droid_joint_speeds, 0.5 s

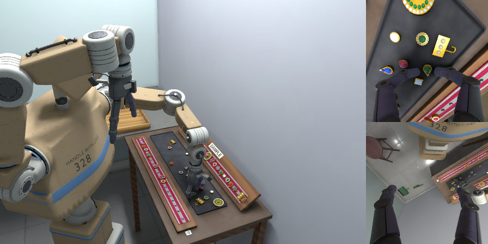R joints 170 1 -146 76 51 99 174, 280 -99 540, 0 0 -100, 0 100 0, 126, tips 0 -74 146, 0 74 147. L joints 85 24 -109 76 -68 -1 -144, 433 244 13, 0 0 -100, -30 -95 0, 27, tips 0 22 130, 0 -22 131. Torso joints 522. Base. Camera 589 -758 947, -18 85 -49, 97 22 2

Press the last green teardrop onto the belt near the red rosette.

[0.00, 0.00, 0.00, 0.00, 0.00, 0.00, 0.00, 0.00, 0.000, 0.000, 0.000, 0.000, 0.000, 0.000, -0.03, -0.01, -0.01, -0.02, 0.02, -0.01, -0.01, 0.91, 0.000, -0.014, 0.000, 0.000, 0.017, 0.000, 0.000, 0.000, 0.000, 0.000]
